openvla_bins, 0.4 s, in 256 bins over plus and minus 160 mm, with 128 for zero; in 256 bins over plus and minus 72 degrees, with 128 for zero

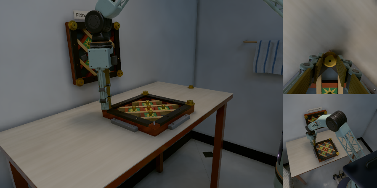R -157 38 888, 3 96 29, 7 -29 95, 38. Base. Camera 359, -3 -96 -29

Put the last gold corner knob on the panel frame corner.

156 92 145 128 110 123 66 128 128 128
